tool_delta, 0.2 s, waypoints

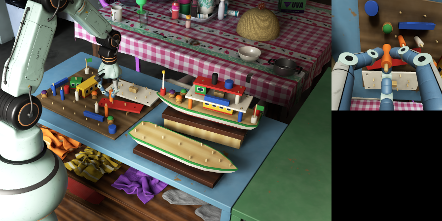R -201 970 1503, 0 100 0, -56 0 83, 12, tips 0 -14 146, 12 7 146, -12 7 147. Base. Camera 1124, 1 57 82, 100 -3 0

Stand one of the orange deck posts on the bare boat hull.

R489446497500500499488t500508496i489493494m511494494 B500500500
